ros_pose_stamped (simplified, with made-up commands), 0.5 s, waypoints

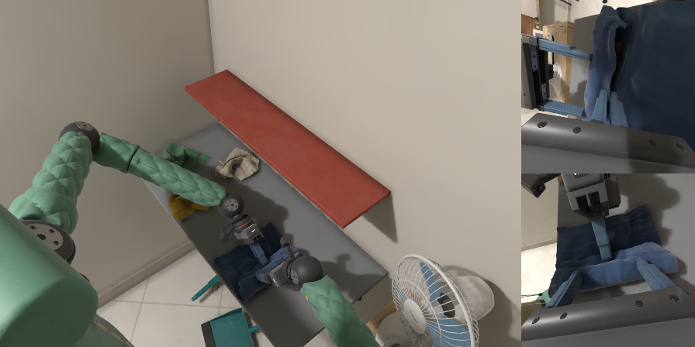R 616 188 52, -4 67 -74, 100 6 0, 99. L 613 238 26, 5 -79 -62, -4 62 -79, 6. Base. Camera 208 -330 1164, 39 57 -72, 82 -57 0
right_pose: {position: {x: 0.6155, y: 0.1883, z: 0.0524}, orientation: {x: -0.640, y: -0.680, z: -0.244, w: 0.261}}
right_gripper: {position: 0.0988}
left_pose: {position: {x: 0.6126, y: 0.2375, z: 0.0257}, orientation: {x: -0.027, y: 0.899, z: -0.438, w: 0.016}}
left_gripper: {position: 0.0064}
base: {forward: 0.0000, left: 0.0000, turn_left: 0.000}

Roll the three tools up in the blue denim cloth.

left_pose: {position: {x: 0.6121, y: 0.2421, z: 0.0279}, orientation: {x: -0.027, y: 0.899, z: -0.437, w: 0.016}}
left_gripper: {position: 0.0127}
